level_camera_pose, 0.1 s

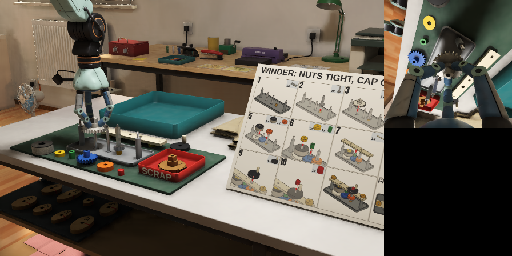R -273 369 1194, -1 100 -3, 57 3 82, 19, tips 0 -16 146, 15 8 146, -17 10 146. Base. Camera 460, 0 31 95, 100 1 0
R432592549499600497557503582019t500500500i500500500m500500500 B500500500

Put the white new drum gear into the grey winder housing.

R432593549499600497557503582004t500509496i488494494m511493494
